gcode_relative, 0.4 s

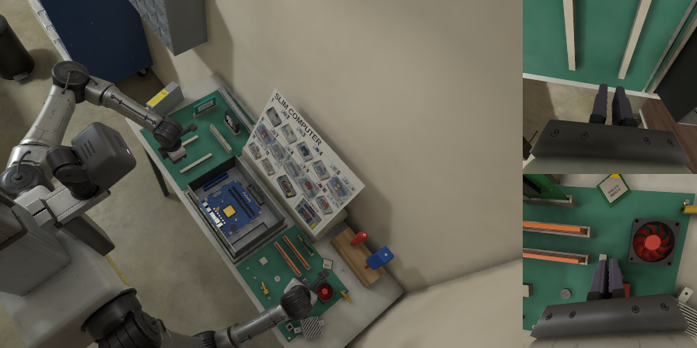R 494 -408 23, 49 9 -87, 19 -98 0, 4. L 440 229 84, 0 0 -100, -7 -100 0, 12. Base. Camera 192 -389 1254, 34 28 -90, 75 -66 8

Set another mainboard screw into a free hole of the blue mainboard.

T1 G91 G1 X2.1 Y-9.9 Z-0.9 A0.0 B0.0 C0.0 S6.9
